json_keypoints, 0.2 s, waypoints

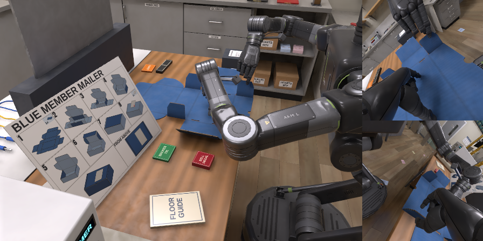R 359 -128 82, 8 0 -100, 0 100 0, 14, tips 15 26 125, 15 67 126, 6 43 74, -10 40 67, -22 39 60. L 473 5 14, 1 3 -100, -1 100 3, 71, tips 15 12 123, 15 -106 124, 6 -43 74, -10 -40 66, -21 -39 60. Base. Camera 300 948 637, 25 -77 -59, -95 -31 0
{"right": {"points": [348.9, -128.2, 201.8, 359.1, -145.6, 82.3, 359.0, -111.4, 82.2], "thumb": [15.5, 26.1, 124.5], "index": [15.5, 67.3, 125.7], "middle": [6.2, 43.3, 74.2], "ring": [-10.2, 40.2, 66.6], "little": [-21.6, 39.1, 59.9]}, "left": {"points": [471.9, 1.5, 134.1, 472.5, 51.0, 15.6, 473.3, -40.3, 12.7], "thumb": [15.0, 11.9, 123.1], "index": [15.5, -105.9, 123.7], "middle": [6.2, -43.3, 74.2], "ring": [-9.7, -39.9, 66.2], "little": [-21.5, -39.2, 59.6]}, "base": [0.0, 0.0, 0.000]}

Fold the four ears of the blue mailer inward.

{"right": {"points": [349.0, -128.2, 185.3, 359.2, -143.4, 65.7, 359.1, -113.3, 65.7], "thumb": [15.5, 30.1, 123.5], "index": [15.5, 60.3, 124.7], "middle": [6.0, 43.4, 73.8], "ring": [-10.2, 40.2, 65.6], "little": [-20.6, 39.1, 58.9]}, "left": {"points": [471.3, 0.7, 120.4, 471.2, 51.7, 2.7, 472.1, -39.1, -1.6], "thumb": [14.8, 12.0, 123.4], "index": [15.5, -105.4, 124.1], "middle": [6.0, -43.4, 73.8], "ring": [-9.7, -40.0, 66.7], "little": [-21.2, -38.9, 59.8]}}
